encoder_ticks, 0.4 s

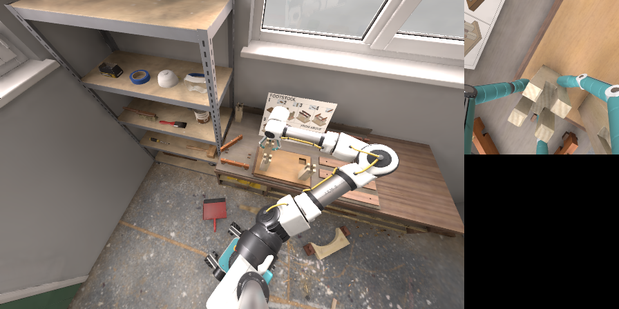R joints 51 127 -48 128 103 -75 -104, 305 -611 137, 3 -14 -99, -42 90 -14, 43, tips 0 -23 200, 26 16 201, -26 16 201. Torso joints 242. Base. Head -50 60. Camera 140 -62 948, 32 -38 -87, -77 -64 0
2624,3490,1506,3508,3221,1199,869,43,0,-23,200,26,16,201,-26,16,201,242,0,0,2048,1479,2730

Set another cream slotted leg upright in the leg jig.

2622,3487,1494,3512,3210,1210,873,29,0,-12,197,0,6,194,1,6,194,242,0,0,2048,1480,2730
